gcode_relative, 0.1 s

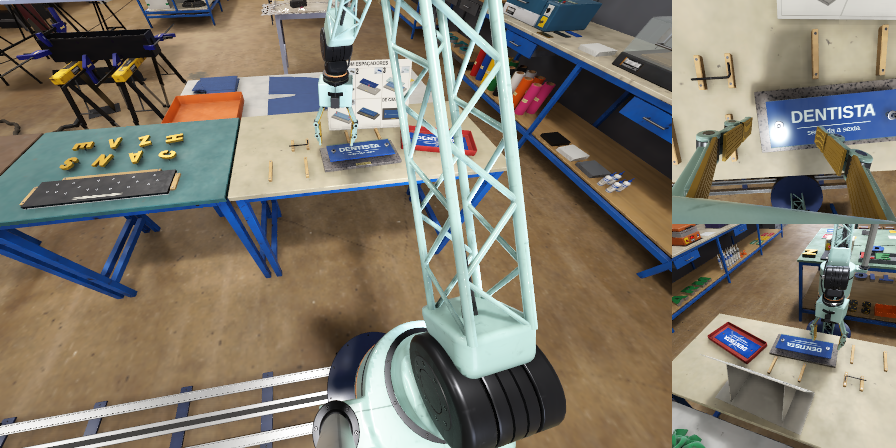R 900 72 984, 1 0 -100, -19 -98 0, 122. Base. Camera 52 200 1565, 57 -9 -81, -15 -99 0

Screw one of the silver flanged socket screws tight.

G91 G1 X0.2 Y1.8 Z-4.2 A0.0 B0.0 C1.1 S121.6
